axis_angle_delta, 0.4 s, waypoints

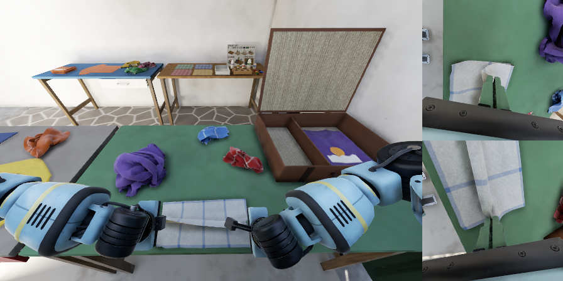R 338 -131 848, 41 1 -91, 91 1 41, 2. L 348 172 865, 41 -2 -91, 91 2 41, 2. Base. Head 0 41. Camera 169 0 1376, 75 0 -66, 0 -100 0

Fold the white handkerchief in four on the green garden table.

right position: -0.9 -0.1 -2.0; rotation: -0.36 0.93 -0.01 0.4; gripper: 0.6
left position: -1.0 -0.1 -3.6; rotation: 0.41 0.89 0.18 0.3; gripper: 0.5
base: -0.1 0.0 0.0
head: 0.0 0.1
